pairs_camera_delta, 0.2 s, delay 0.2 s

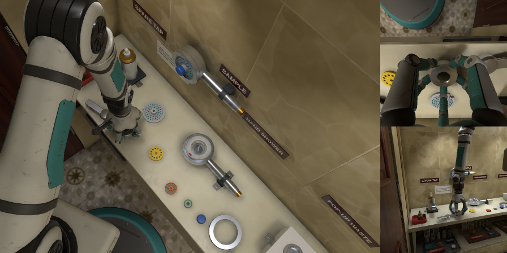R -225 6 1118, -10 39 92, 22 -89 40, 53, tips 0 -34 146, 33 -11 146, 20 28 146, -20 28 146, -33 -11 147. Camera 1073, 10 -39 -92

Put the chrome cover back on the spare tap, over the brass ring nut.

position x=+8 y=-42 z=-70 grip=-15 thumb thumb_x=+0 thumb_y=+15 thumb_z=-6 index index_x=-21 index_y=+8 index_z=-10 middle middle_x=-14 middle_y=-18 middle_z=-10 ring ring_x=+14 ring_y=-19 ring_z=-10 little little_x=+22 little_y=+7 little_z=-10
